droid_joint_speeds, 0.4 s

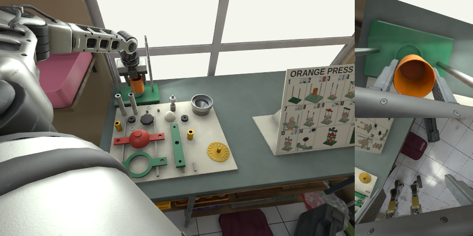R joints 124 33 -109 73 -63 99 -143, 505 -212 407, 0 0 -100, 0 -100 0, 110. L joints 87 74 -112 68 86 -56 -130, 443 600 92, 16 20 -97, 78 -63 0, 57. Torso joints 468. Base. Head 41 48. Camera 99 52 539, 50 44 -74, 66 -75 0

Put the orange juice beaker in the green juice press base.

[0.00, 0.00, 0.00, 0.00, 0.00, 0.00, 0.00, 0.00, -0.02, -0.01, 0.00, -0.04, 0.02, 0.01, -0.02, 0.51, 0.000, 0.000, 0.000, 0.000, 0.00, 0.00]
